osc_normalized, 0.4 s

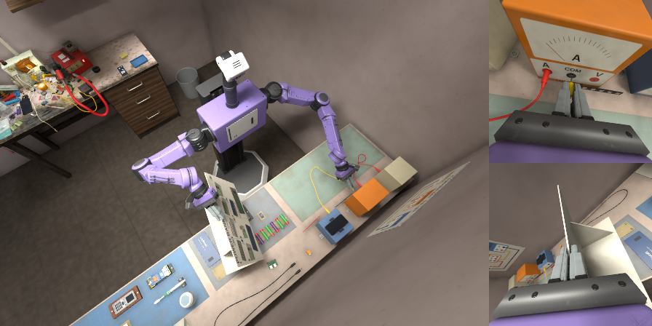R 485 -369 390, 81 8 -58, -27 -82 -50, 7. L 701 330 58, 76 0 -65, 0 -100 0, 9. Base. Camera 752 -381 1363, -37 22 -90, 59 80 -5

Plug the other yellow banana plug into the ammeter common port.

[0.000, 0.000, 0.000, 0.000, 0.000, 0.000, 0.99, 0.048, 0.001, -0.004, 0.000, 0.000, 0.000, 0.99, -0.001, 0.000, 0.001]
